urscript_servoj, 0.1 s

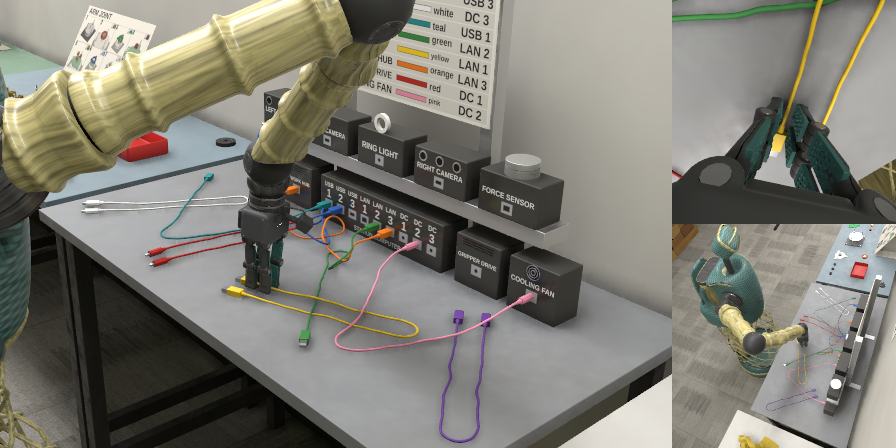R joints 123 36 33 126 -84 -43 -33, 566 -166 20, -2 8 -100, -96 -28 0, 15. Torso joints 643. Camera -379 -1265 751, 66 64 -39, 70 -71 1
servoj([2.1428, 0.6354, 0.5755, 2.2058, -1.4583, -0.7449, -0.5791])
rq_move(221)
set_torso([0.643])

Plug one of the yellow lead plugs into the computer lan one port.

servoj([2.1705, 0.6426, 0.5813, 2.2026, -1.4139, -0.7532, -0.5316])
rq_move(255)
